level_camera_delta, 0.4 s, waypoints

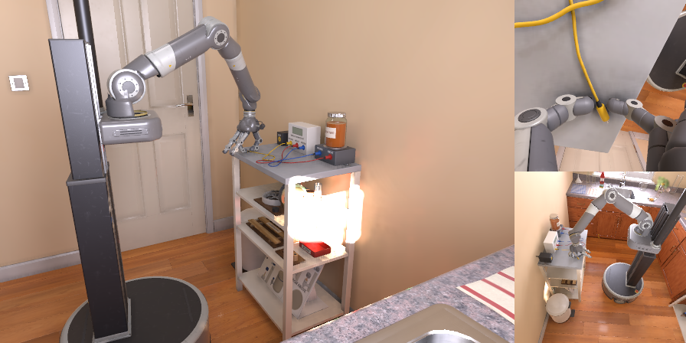R -47 426 1704, -4 100 -3, -74 -5 -67, 18, tips 0 -21 158, 30 125 156, 0 20 160, -30 125 157. Base. Camera 1292, 0 30 95, 100 1 0

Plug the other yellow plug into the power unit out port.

R500502501500500500491t500505501i500500500m500495500r500499500 B500500500
